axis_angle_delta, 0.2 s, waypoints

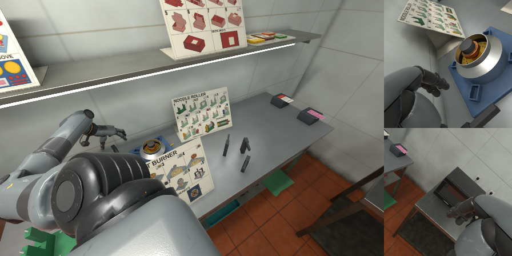R 510 -330 586, 0 0 -100, 100 0 0, 96, tips 17 -13 122, 29 106 123, 6 107 125, -18 107 121. L 62 754 162, -2 14 -99, -100 -8 1, 96, tips 17 13 122, 29 -106 123, 6 -107 124, -13 -41 67. Base. Head 54 43. Camera 98 67 768, 43 60 -68, 81 -58 0

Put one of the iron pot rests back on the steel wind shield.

right position: 0.0 0.0 0.0; thumb: 0.0 0.0 0.0
left position: -1.1 0.5 -0.8; rotation: 0.23 0.04 0.97 3.1; thumb: 0.0 0.1 0.0; index: 0.0 0.0 0.0; middle: 0.0 -0.1 0.0; ring: 0.0 0.0 0.0
base: 0.0 0.0 0.0
